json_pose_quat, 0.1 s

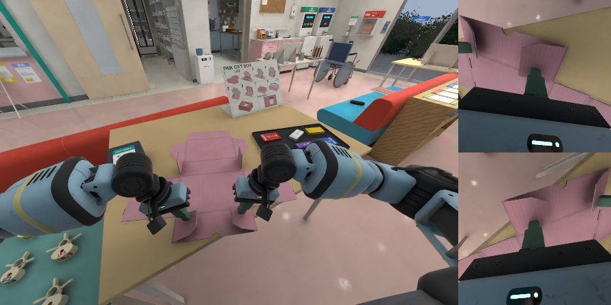R 444 -91 813, 2 32 -95, 4 95 32, 0. L 452 78 813, -1 -32 -95, 3 95 -32, 0. Base. Head -9 41. Camera 218 -14 1252, 74 -12 -66, -16 -99 0
{"right": {"position": [0.444, -0.091, 0.813], "rotation": [0.006, 0.021, 0.986, 0.164], "gripper": 0.000}, "left": {"position": [0.452, 0.078, 0.813], "rotation": [0.005, -0.015, -0.987, 0.162], "gripper": 0.000}, "base": [0.000, 0.000, 0.000], "head": [-0.165, 0.721]}

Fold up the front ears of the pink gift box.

{"right": {"position": [0.444, -0.086, 0.802], "rotation": [0.009, 0.019, 0.987, 0.158]}, "left": {"position": [0.451, 0.073, 0.803], "rotation": [0.004, -0.015, -0.987, 0.159]}}
